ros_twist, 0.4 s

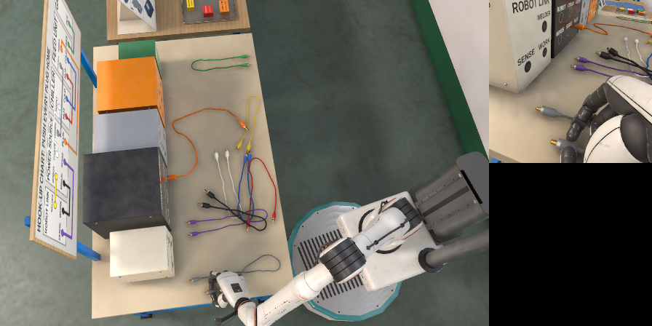R 722 -19 10, 46 -9 -88, -18 -98 1, 1, tips 24 50 155, 27 80 157, 9 64 89, -15 61 79, -31 60 72. Base. Camera 693 146 1683, -15 -35 -93, -94 33 3

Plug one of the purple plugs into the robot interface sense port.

twist: {linear: {x: 0.000, y: -0.001, z: -0.016}, angular: {x: 0.00, y: 0.00, z: 0.00}}
gripper: {position: 0.000}
thumb: {thumb_x: 0.000, thumb_y: 0.000, thumb_z: 0.000}
index: {index_x: 0.000, index_y: 0.000, index_z: 0.000}
middle: {middle_x: 0.000, middle_y: 0.000, middle_z: 0.000}
ring: {ring_x: 0.000, ring_y: 0.000, ring_z: 0.000}
little: {little_x: 0.000, little_y: 0.000, little_z: 0.000}
cmd_vel: {linear: {x: 0.000, y: 0.000}, angular: {z: 0.000}}
